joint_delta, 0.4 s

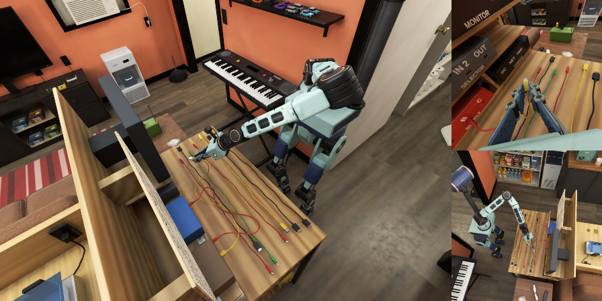R joints -48 64 -59 115 111 4 -38, 596 -155 137, 47 -60 -65, -78 -62 0, 13. Torso joints 429. Base. Camera 800 487 889, -32 -58 -74, -80 59 -11

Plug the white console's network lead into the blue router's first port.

R343566385562613654387487 B500500500
